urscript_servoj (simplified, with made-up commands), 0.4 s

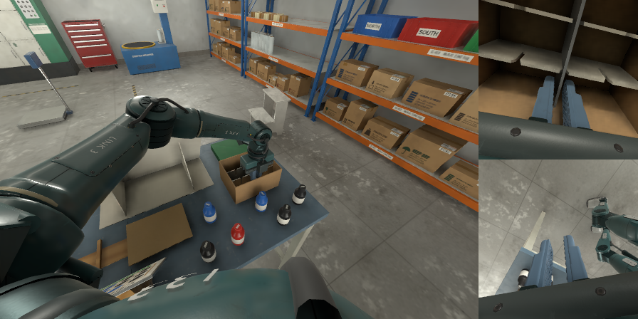R joints 113 83 -94 124 -77 104 -47, 331 -350 320, 0 0 -100, -100 0 0, 16. L joints 86 14 -114 62 -81 66 -89, 555 97 72, 0 -1 -100, 70 -72 0, 13. Torso joints 455. Base. Head 17 43. Camera 109 24 588, 70 22 -68, 29 -96 0
right: servoj([1.9759, 1.4432, -1.6443, 2.1704, -1.3431, 1.8081, -0.8189])
right: rq_move(218)
left: servoj([1.4996, 0.2452, -1.9946, 1.0836, -1.4079, 1.1456, -1.5566])
left: rq_move(226)
set_torso([0.455])
set_base([0.000, 0.000, 0.0000])
set_head([0.2992, 0.7489])

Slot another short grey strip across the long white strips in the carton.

left: servoj([1.5754, 0.2804, -1.9706, 1.1554, -1.3883, 1.2038, -1.5296])
